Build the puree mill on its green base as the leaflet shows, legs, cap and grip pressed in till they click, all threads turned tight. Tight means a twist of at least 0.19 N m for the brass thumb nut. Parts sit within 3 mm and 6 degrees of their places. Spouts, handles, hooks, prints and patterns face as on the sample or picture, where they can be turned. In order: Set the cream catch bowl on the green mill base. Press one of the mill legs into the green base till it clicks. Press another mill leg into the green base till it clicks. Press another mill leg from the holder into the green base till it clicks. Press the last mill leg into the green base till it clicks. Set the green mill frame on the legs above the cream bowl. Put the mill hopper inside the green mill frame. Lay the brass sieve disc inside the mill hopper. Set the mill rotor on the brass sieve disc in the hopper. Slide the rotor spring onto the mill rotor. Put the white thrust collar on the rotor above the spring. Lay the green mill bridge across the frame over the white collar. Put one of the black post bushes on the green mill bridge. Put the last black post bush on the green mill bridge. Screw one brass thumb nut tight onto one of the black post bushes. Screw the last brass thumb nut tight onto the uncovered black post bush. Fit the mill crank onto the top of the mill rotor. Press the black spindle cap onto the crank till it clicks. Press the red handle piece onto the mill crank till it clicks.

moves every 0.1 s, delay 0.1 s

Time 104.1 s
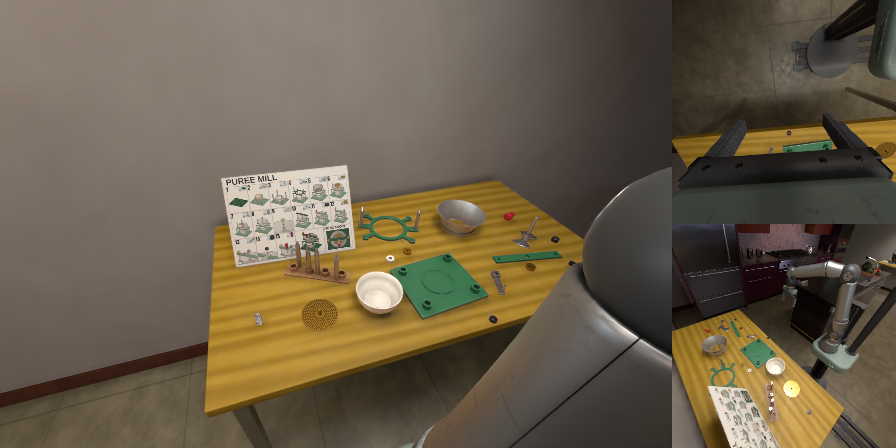C539 R623605311500600500403500474110e546525270

hold
B500495500
B500482500
B501466500
B501455500
B500452500
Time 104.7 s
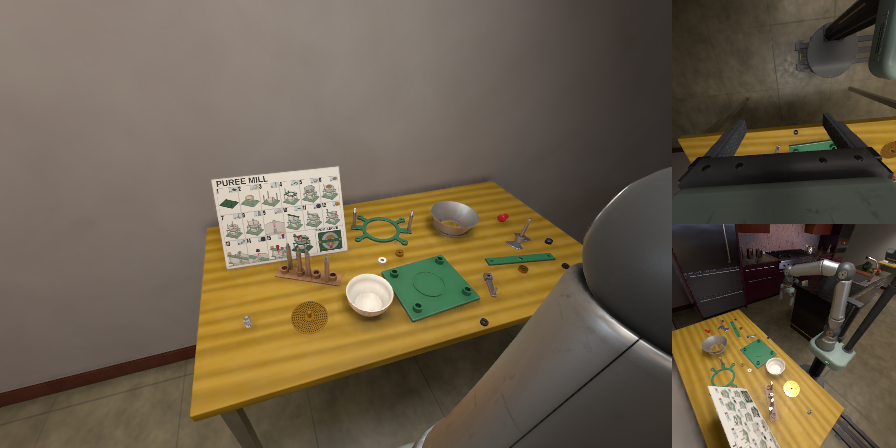C539 R623605311500600500403500475110e546525270

B501457500
B501470500
B500487500
B500499495
B500503484
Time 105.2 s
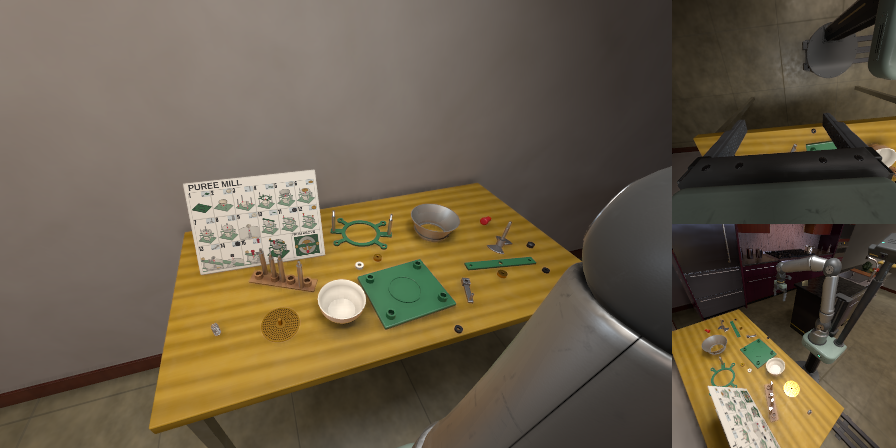C539 R623606311500600500403500474110e545525270

B500501472
B500500460
B500500450
B500500442
B500499435
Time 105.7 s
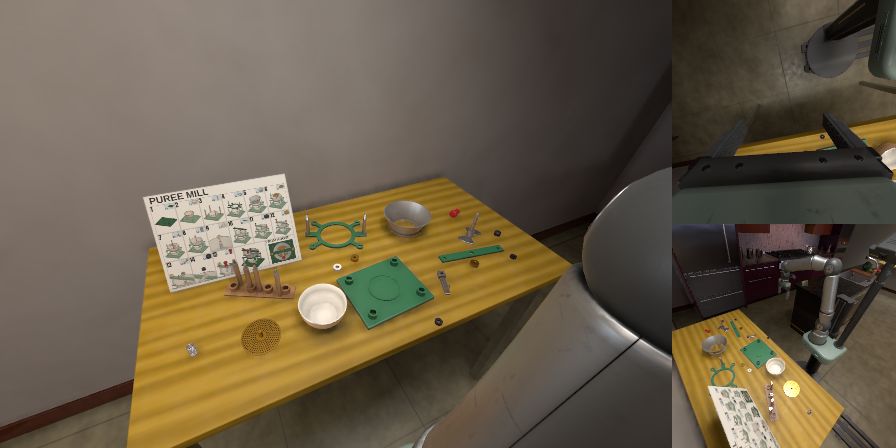C539 R623605311500600500403500474110e545525270

B500499429
B500500426
B500500425
B500500426
B500500429
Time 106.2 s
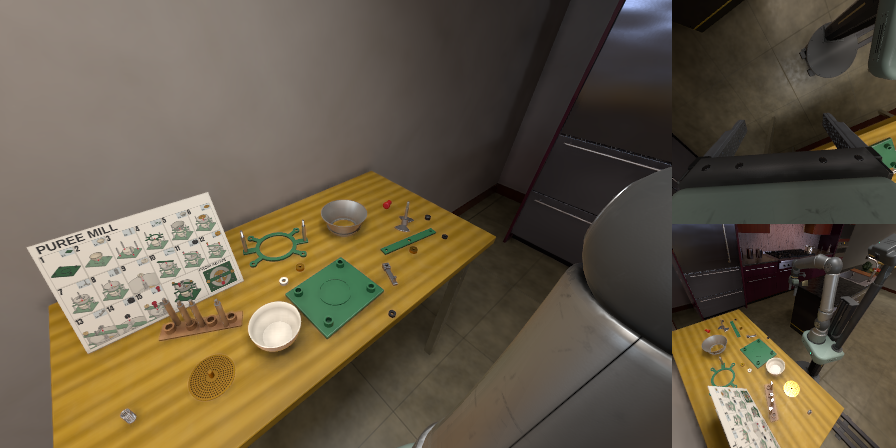C539 R623605311500600500403500474110e546525270

B500500434
B500500440
B500500448
B500500458
B500500469
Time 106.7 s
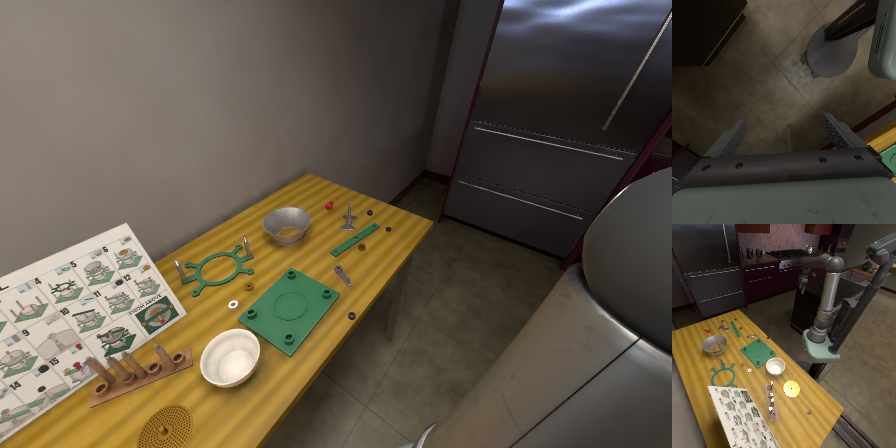C539 R623605311500600500403500474110e546525270

B500500481
hold
hold
hold
hold
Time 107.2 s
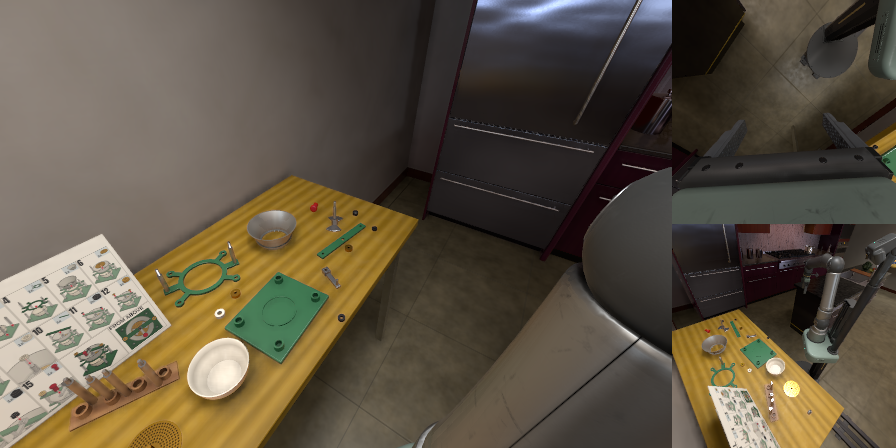C539 R623605311500600500403500474110e546525270

hold
R487504502500499500497
R473508503500498501490
R458511505499497501500
R448515507499496501493
R440517508499496501500
